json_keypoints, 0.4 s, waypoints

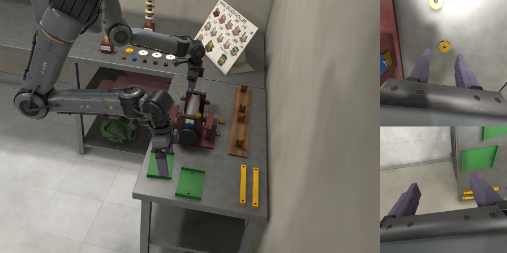R 283 -321 252, 17 -4 -98, 21 98 0, 94. L 457 347 79, -1 0 -100, 28 96 0, 46. Base. Camera 177 -1174 1084, 15 77 -62, 99 -11 10
{"right": {"points": [262.7, -316.5, 370.0, 271.2, -376.6, 251.8, 294.9, -265.1, 251.9]}, "left": {"points": [458.1, 347.2, 199.2, 466.2, 378.6, 79.1, 448.2, 315.6, 79.3]}, "base": [0.0, 0.0, 0.000]}

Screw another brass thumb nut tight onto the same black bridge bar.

{"right": {"points": [262.8, -316.7, 370.1, 271.3, -376.8, 251.9, 295.1, -265.3, 251.9]}, "left": {"points": [458.1, 348.8, 135.8, 466.6, 380.5, 15.9, 449.7, 317.1, 15.8]}, "base": [0.1, 0.2, 0.000]}
